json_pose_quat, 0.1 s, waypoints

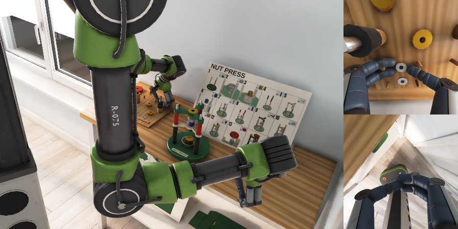R 422 -255 120, 0 0 -100, -28 -96 0, 0, tips 0 -4 128, 12 4 130, -12 5 130. L 563 435 10, 0 0 -100, -26 97 0, 21, tips 0 20 129, 12 -19 131, -12 -19 131. Base. Camera -89 -629 770, 47 70 -55, 85 -52 7
{"right": {"position": [0.422, -0.255, 0.120], "rotation": [0.002, -0.990, 0.143, -0.002], "gripper": 0.000, "thumb": [0.000, -0.004, 0.128], "index": [0.012, 0.004, 0.130], "middle": [-0.012, 0.005, 0.130]}, "left": {"position": [0.563, 0.435, 0.010], "rotation": [0.001, 0.131, -0.991, -0.002], "gripper": 0.021, "thumb": [0.000, 0.020, 0.129], "index": [0.012, -0.019, 0.131], "middle": [-0.012, -0.019, 0.131]}, "base": [0.000, 0.000, 0.000]}

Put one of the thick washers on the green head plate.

{"right": {"position": [0.421, -0.255, 0.119], "rotation": [0.000, -0.990, 0.141, 0.002], "index": [0.012, 0.003, 0.130]}, "left": {"position": [0.563, 0.435, 0.008], "rotation": [0.002, 0.131, -0.991, 0.000], "gripper": 0.012, "thumb": [0.000, 0.016, 0.130], "index": [0.012, -0.014, 0.131], "middle": [-0.012, -0.014, 0.131]}}
